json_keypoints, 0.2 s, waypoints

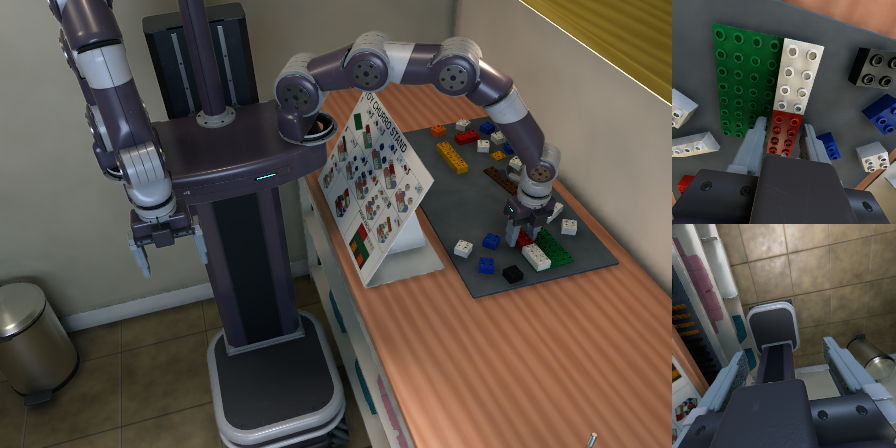R 323 -134 224, 0 0 -100, 0 -100 0, 94. L 299 616 33, -10 0 -100, 4 -100 -1, 43. Base. Camera 1152 -14 975, -73 17 -66, 27 96 -6
{"right": {"points": [323.1, -134.3, 343.9, 322.8, -77.4, 223.8, 322.8, -191.4, 224.0]}, "left": {"points": [310.8, 615.3, 152.8, 300.3, 583.9, 33.2, 297.4, 647.2, 33.6]}, "base": [0.0, 0.0, 0.000]}

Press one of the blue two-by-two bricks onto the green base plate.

{"right": {"points": [323.0, -134.1, 343.7, 322.8, -77.3, 223.7, 322.8, -191.3, 223.8]}, "left": {"points": [310.5, 615.7, 152.4, 299.9, 584.3, 32.8, 297.1, 647.5, 33.2]}, "base": [0.1, -0.2, 0.000]}
